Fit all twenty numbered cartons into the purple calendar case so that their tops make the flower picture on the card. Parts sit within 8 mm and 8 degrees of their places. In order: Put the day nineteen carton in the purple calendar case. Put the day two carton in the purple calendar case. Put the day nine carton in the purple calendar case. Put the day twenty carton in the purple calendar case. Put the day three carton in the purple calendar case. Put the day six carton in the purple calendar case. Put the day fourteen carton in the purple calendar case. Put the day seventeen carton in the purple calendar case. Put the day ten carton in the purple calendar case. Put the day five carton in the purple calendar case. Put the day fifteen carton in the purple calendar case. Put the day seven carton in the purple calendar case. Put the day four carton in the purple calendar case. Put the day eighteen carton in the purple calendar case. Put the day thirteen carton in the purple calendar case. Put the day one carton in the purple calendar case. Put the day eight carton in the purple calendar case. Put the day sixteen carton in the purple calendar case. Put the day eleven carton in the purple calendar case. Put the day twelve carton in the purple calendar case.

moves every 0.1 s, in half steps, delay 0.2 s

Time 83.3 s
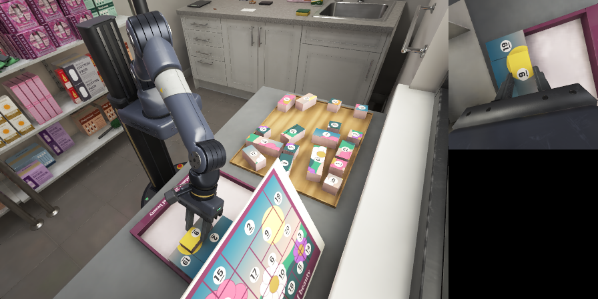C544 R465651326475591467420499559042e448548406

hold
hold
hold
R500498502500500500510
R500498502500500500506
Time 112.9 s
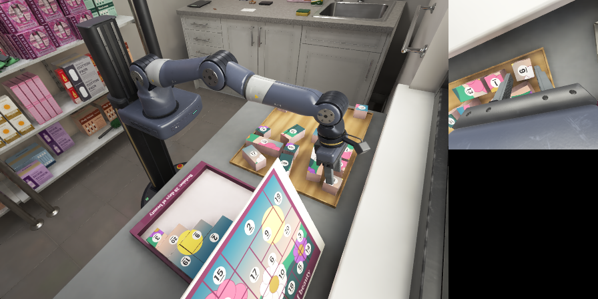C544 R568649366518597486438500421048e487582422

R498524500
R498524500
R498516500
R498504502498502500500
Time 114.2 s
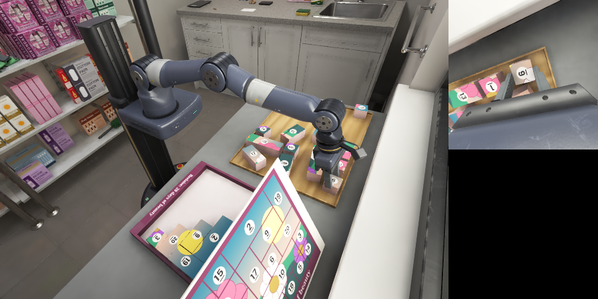C544 R568654366518597485438500422042e488583422

R494440501
R488444502500502500500
R465456502500510500500
R440470504500518500500
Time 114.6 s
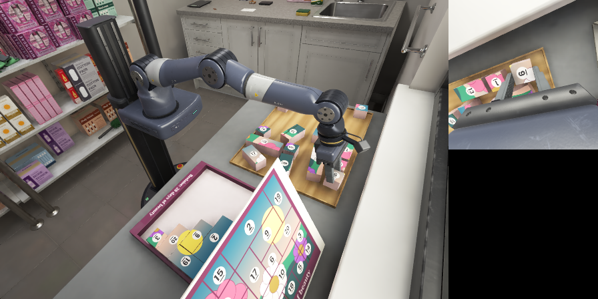C544 R567645366518597485438500422042e486577422

R408478505500530500500
R382486500500540500500
R371490494502546500500
R366494489502552502500
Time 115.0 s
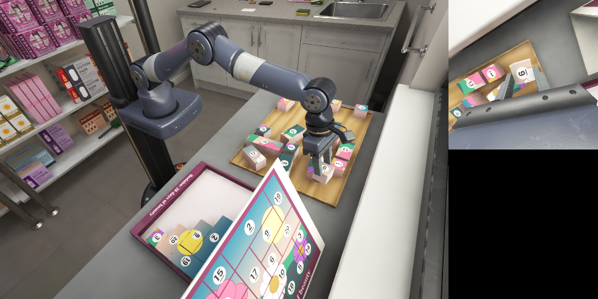C544 R549639366515597481422500437042e476553426

R369496486502554502500
R368496480500556502500
R367498473500558502500
R371500472500558500500
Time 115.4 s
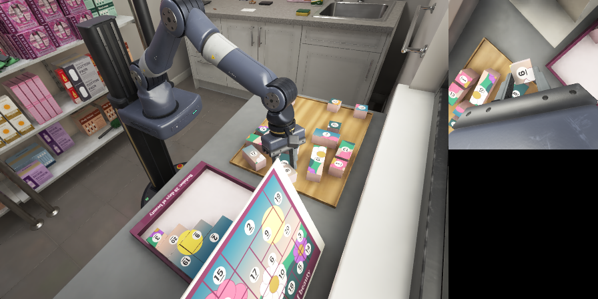C544 R520638363506597477404500473042e463538427

R370500466500560500500
R374500463500556502500
R374502456502556502500
R380504451500552500500
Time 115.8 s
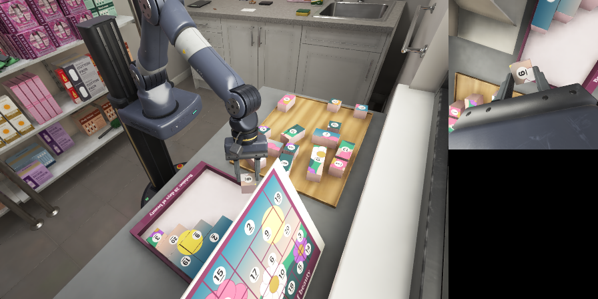C544 R496638357497597476401500511042e452533425

R387506446500548500500
R392508441500544502500
R417510449500532502500
R441510466500520500500
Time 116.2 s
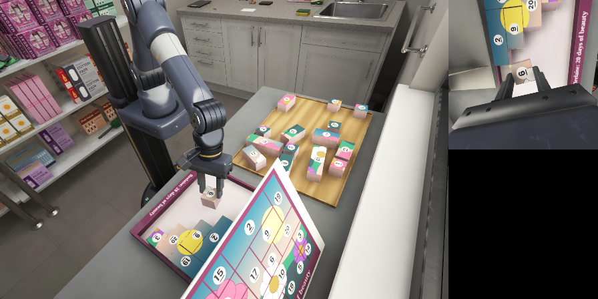C544 R468639345487597480414499551042e443533418

R468506482498510500500
hold
hold
hold
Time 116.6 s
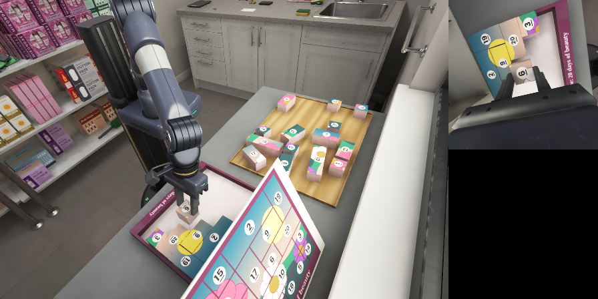C544 R460641340485597481420500560042e440535414

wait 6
R500500502
hold
hold
R500498500
hold
R498504500
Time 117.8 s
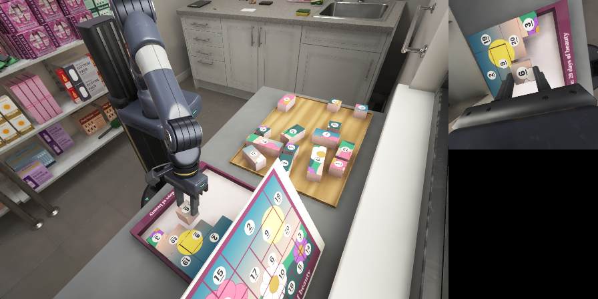C544 R460641340485597481420499559042e440535414

R498514498502500500500
R498520500
R500524500
R500526498
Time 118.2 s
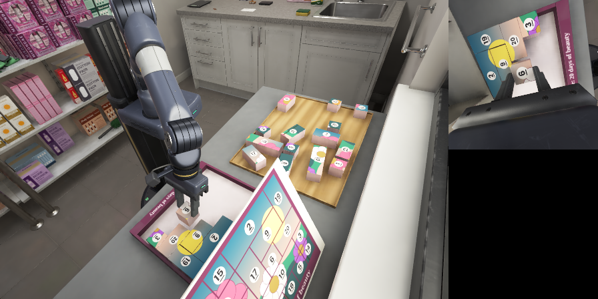C544 R460644339485597482420499559042e441537413

R501530494
R499526494
R499522496
R498512500
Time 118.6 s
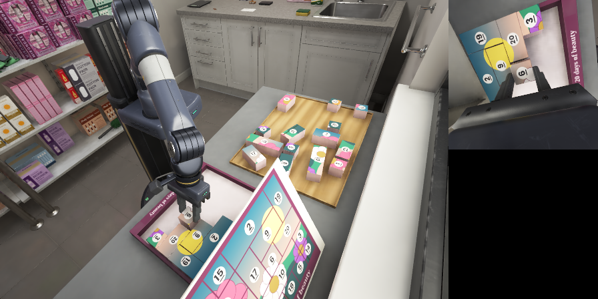C544 R460650338485597482420499559042e442540410

hold
R500498502
hold
R500498502500500500510
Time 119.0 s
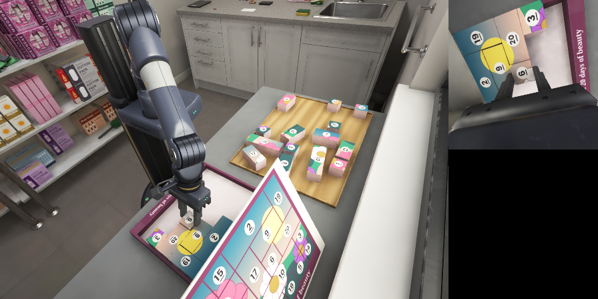C544 R460652338485597482420499559042e442541409

R500498502500500500506
hold
hold
hold
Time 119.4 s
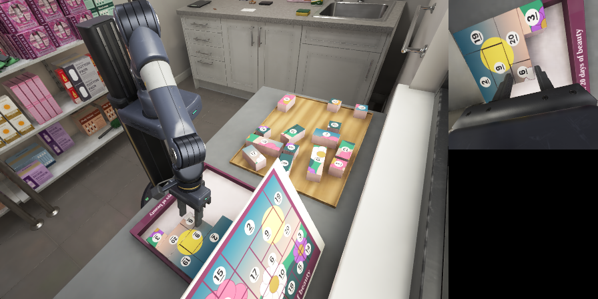C544 R460652338485597482420499559048e442541409

hold
R505484509
R512472522500502498500
R531470554502502498500
R549478581505504497500
R563484598505506497500
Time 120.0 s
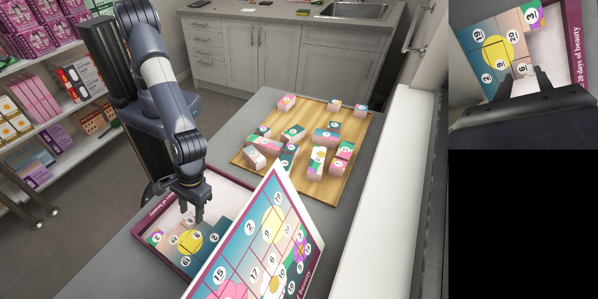C544 R462648341486597482420499560048e443537413

R564492602507506497500
R565496604507506495500
R567496607507508493500
R565498604507508493500
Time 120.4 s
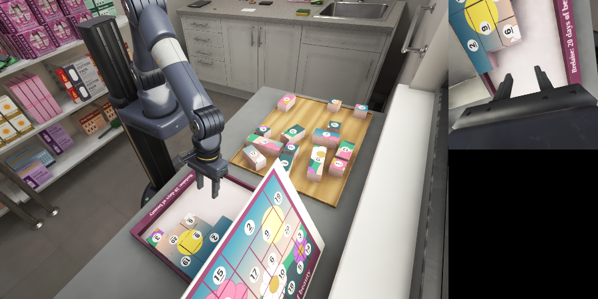C544 R478645365488598487423499564048e448531424

R567498607507508493500
R565500604507506493500
R565500604507506493500
R567502607507508493500
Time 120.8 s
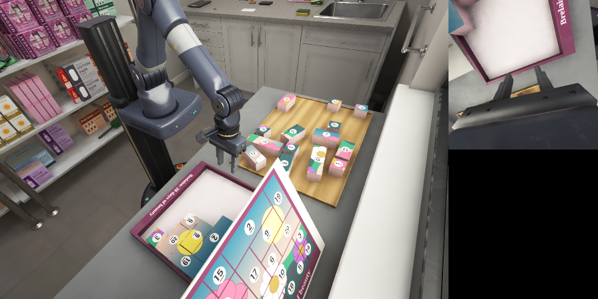C544 R493645388491599492426499568048e454528434

R566502602507508495500
R566504602507506495500
R566504602507506493500
R564506602507506493500
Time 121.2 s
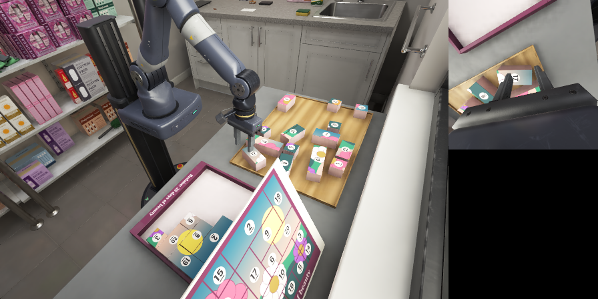C544 R507646410495600496430499572048e460527444

R559508593505506495500
R547510573505504495500
R532508550
R514504523
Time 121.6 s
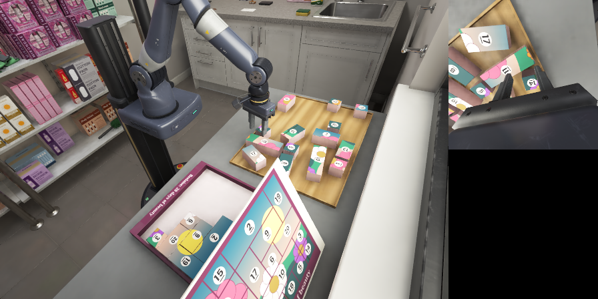C544 R519647428498600500433499574048e466529452

hold
R498500500
hold
hold
